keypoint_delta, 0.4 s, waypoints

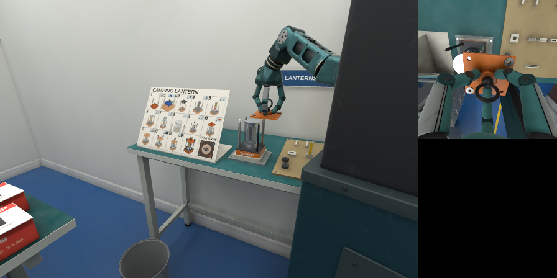R 210 175 751, 0 100 0, 58 0 -81, 32, tips 0 -24 152, 21 12 151, -21 12 151. Base. Camera 370, -1 35 94, 100 2 0

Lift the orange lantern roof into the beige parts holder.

R609521424509501488492501512t500512495i486492493m514492493 B500500500
